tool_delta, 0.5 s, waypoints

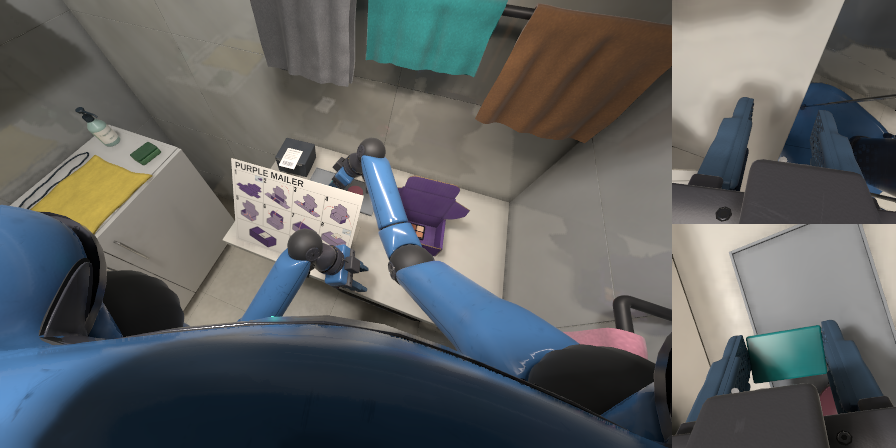R -8 684 528, -47 86 19, 49 7 87, 56. L 70 657 185, 60 79 -9, -13 -1 -99, 46. Base. Camera 756, 0 88 47, 100 0 0

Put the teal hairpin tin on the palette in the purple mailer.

R470475344487516567496 L501501500 B500500500
